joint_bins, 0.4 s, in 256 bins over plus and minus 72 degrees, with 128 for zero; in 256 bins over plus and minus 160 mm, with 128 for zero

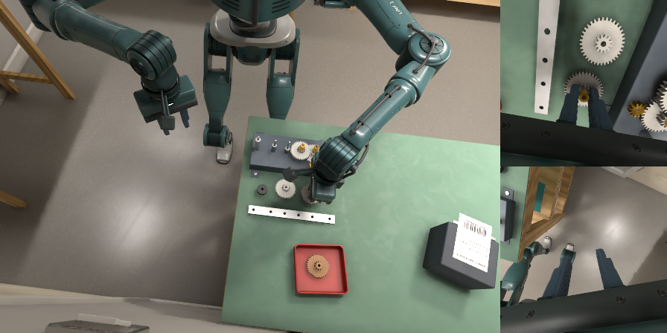R joints 98 41 -86 101 -83 98 -148, 460 -172 161, 1 0 -100, 48 -88 1, 37. L joints 88 30 -96 73 90 -82 -51, 558 173 29, 0 0 -100, -100 8 0, 15. Torso joints 364. Base. Camera 820 -14 735, -42 3 -91, -3 100 5

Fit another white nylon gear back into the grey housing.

128 128 128 128 128 128 128 86 137 132 133 148 132 118 144 23 130 128 128 128
